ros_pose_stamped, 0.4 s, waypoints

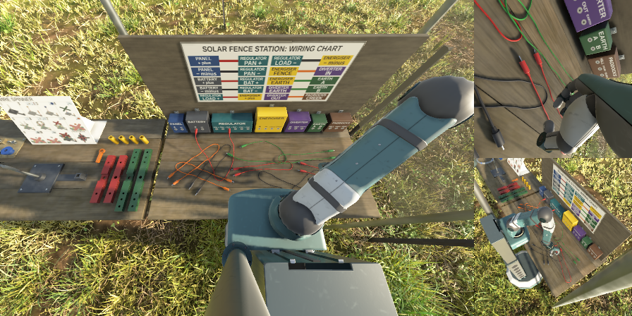R 274 -285 100, -31 -36 -88, 95 -17 -26, 16, tips 17 25 106, 17 68 107, 6 44 74. Base. Head 0 64. Camera 2 173 899, 44 0 -90, 0 -100 0
pose: {position: {x: 0.2738, y: -0.2848, z: 0.1001}, orientation: {x: 0.727, y: 0.642, z: -0.242, w: 0.033}}
gripper: {position: 0.0157}
thumb: {thumb_x: 0.0169, thumb_y: 0.0255, thumb_z: 0.1061}
index: {index_x: 0.0171, index_y: 0.0684, index_z: 0.1075}
middle: {middle_x: 0.0065, middle_y: 0.0439, middle_z: 0.0737}
base: {forward: 0.0000, left: 0.0000, turn_left: 0.000}
head: {pan: 0.001, tilt: 1.116}

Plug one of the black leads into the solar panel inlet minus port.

pose: {position: {x: 0.2367, y: -0.2813, z: 0.0838}, orientation: {x: 0.758, y: 0.606, z: -0.241, w: 0.030}}
gripper: {position: 0.0155}
thumb: {thumb_x: 0.0169, thumb_y: 0.0257, thumb_z: 0.1060}
index: {index_x: 0.0169, index_y: 0.0683, index_z: 0.1074}
middle: {middle_x: 0.0065, middle_y: 0.0439, middle_z: 0.0738}
